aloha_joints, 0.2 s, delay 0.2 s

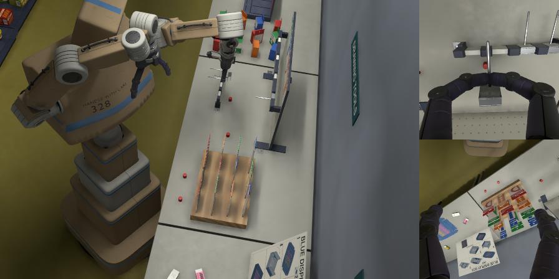R joints 156 -18 -124 50 62 108 -152, 253 49 538, 9 0 -100, 0 100 0, 126, tips 0 -74 146, 0 74 147. L joints 121 21 112 126 47 5 72, 166 536 135, 0 0 -100, -59 81 0, 0, tips 0 7 130, 0 -6 131. Torso joints 577. Base. Camera 1072 -618 1729, -37 45 -82, 70 71 7
[2.107, 0.371, 1.953, 2.207, 0.827, 0.081, 1.255, 0.00, 0.000, 0.007, 0.130, 0.000, -0.006, 0.131, 2.717, -0.319, -2.161, 0.872, 1.085, 1.877, -2.657, 1.00, 0.000, -0.074, 0.146, 0.000, 0.074, 0.147, 0.577, 0.000, 0.000, 0.000]

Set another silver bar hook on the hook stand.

[2.276, 0.163, 1.908, 2.052, 0.851, 0.408, 1.520, 0.00, 0.000, -0.007, 0.119, 0.000, 0.016, 0.114, 2.719, -0.320, -2.161, 0.873, 1.087, 1.875, -2.655, 1.00, 0.000, -0.074, 0.146, 0.000, 0.074, 0.147, 0.577, 0.000, 0.000, 0.000]
